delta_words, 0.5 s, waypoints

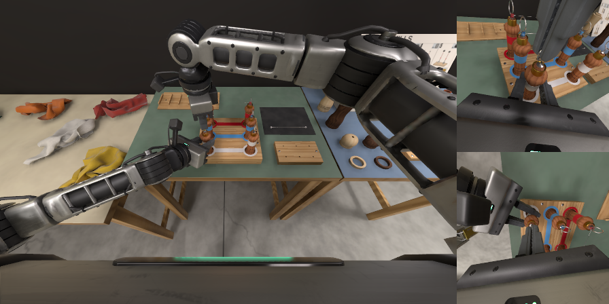R -74 322 327, -1 100 4, -27 -4 96, 1. L -73 400 327, 44 47 76, 87 -1 -50, 27. Base. Head 0 55. Camera 489, 0 82 58, 100 0 0

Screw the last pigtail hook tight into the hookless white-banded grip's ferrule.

R down 4 cw 69 close 1 L right 0 tipleft 1 close 27 B500500500
